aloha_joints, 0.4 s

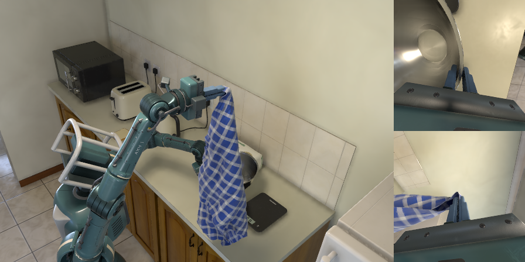R joints 161 7 -118 27 143 -57 -89, 482 -72 844, 87 49 -4, 3 2 100, 2. L joints 79 58 -68 101 72 -95 -32, 517 324 148, 27 10 -96, -91 -31 -28, 15. Torso joints 433. Camera 350 -957 1321, 6 82 -57, 100 -6 2
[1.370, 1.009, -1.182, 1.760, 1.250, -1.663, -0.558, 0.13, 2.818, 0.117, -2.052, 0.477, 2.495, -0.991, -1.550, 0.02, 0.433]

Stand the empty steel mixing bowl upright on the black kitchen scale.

[1.414, 0.749, -1.206, 1.495, 1.179, -1.640, -0.643, 0.00, 2.820, 0.120, -2.052, 0.481, 2.495, -0.990, -1.550, 0.00, 0.433]
